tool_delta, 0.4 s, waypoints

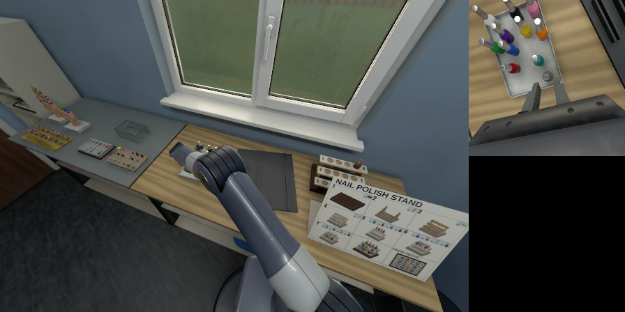R -190 711 534, 12 94 33, 94 0 -35, 28. Base. Camera 810, 0 75 66, 100 0 0

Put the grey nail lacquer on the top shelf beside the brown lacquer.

R500500536500500500500 B500500500
